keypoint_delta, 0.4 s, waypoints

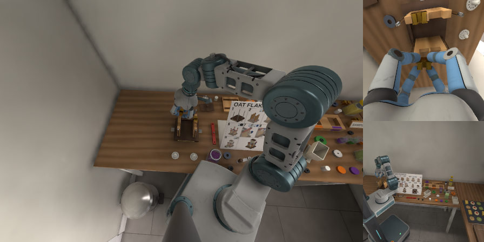R 0 569 359, -19 98 1, -81 -15 -56, 26, tips 0 -22 157, 24 0 157, 0 23 157, -24 0 157. Base. Head 34 62. Camera 758, 0 88 47, 100 0 0

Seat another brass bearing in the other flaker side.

R500536499482497493509501505t500520490i470500482m500470482r532500481
